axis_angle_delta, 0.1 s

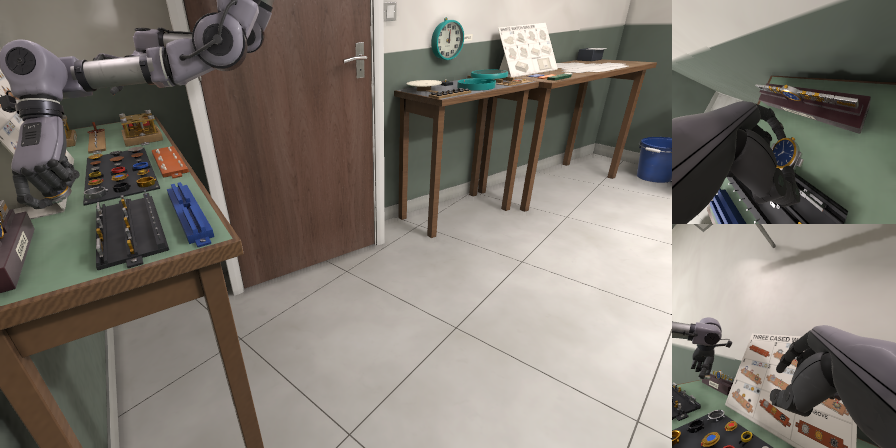R 587 -22 1067, 1 83 -56, 61 44 66, 13, tips 15 27 124, 22 66 125, 5 44 75, -11 40 66, -27 37 59. L 516 434 934, -13 -21 -97, -14 -96 23, 23, tips 16 -21 108, 23 -72 109, 5 -45 63, -12 -42 56, -28 -40 51. Base. Camera 61 1135 1197, -5 -88 -47, -99 9 -6

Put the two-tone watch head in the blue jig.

right position: 0.1 0.5 -0.3; rotation: -0.20 -0.68 -0.71 0.1; thumb: 0.0 0.0 0.0; index: 0.0 0.0 0.0; middle: 0.0 0.0 0.0; ring: 0.0 0.0 0.1; little: 0.0 0.0 0.0
left position: 0.6 -5.2 1.1; rotation: -0.56 0.05 -0.83 13.3; gripper: 0.7; thumb: 0.1 -0.5 -0.1; index: 0.0 0.6 -0.2; middle: 0.0 0.0 0.0; ring: 0.0 0.0 0.0; little: 0.0 0.0 0.0
base: 0.0 0.0 0.0
